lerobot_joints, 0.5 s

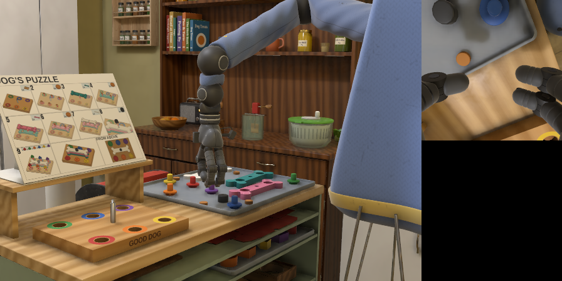R joints 109 30 -121 117 -64 5 28, 664 -119 972, 1 0 -100, -82 57 -1, 53, tips 0 -38 163, 15 36 164, -15 37 164. Torso joints 766. Base. Camera -244 1116 1338, 58 -80 -15, -81 -59 1
{"j1.pos": 109.1, "j2.pos": 30.0, "j3.pos": -121.4, "j4.pos": 117.0, "j5.pos": -63.7, "j6.pos": 4.6, "j7.pos": 28.4, "grip.pos": 34, "thumb_x.pos": 0.0, "thumb_y.pos": -38.3, "thumb_z.pos": 162.7, "index_x.pos": 15.2, "index_y.pos": 36.5, "index_z.pos": 163.8, "middle_x.pos": -15.2, "middle_y.pos": 36.9, "middle_z.pos": 163.7, "t1.pos": 766.3, "forward.pos": 0.0, "left.pos": 0.0, "turn_left.pos": 0.0}

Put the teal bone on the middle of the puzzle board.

{"j1.pos": 111.4, "j2.pos": 40.5, "j3.pos": -126.5, "j4.pos": 115.1, "j5.pos": -63.4, "j6.pos": 5.1, "j7.pos": 4.8, "grip.pos": 35, "thumb_x.pos": 0.0, "thumb_y.pos": -38.2, "thumb_z.pos": 162.7, "index_x.pos": 15.2, "index_y.pos": 36.8, "index_z.pos": 163.9, "middle_x.pos": -15.2, "middle_y.pos": 36.5, "middle_z.pos": 163.9, "t1.pos": 766.4, "forward.pos": 0.1, "left.pos": 0.0, "turn_left.pos": 0.0}
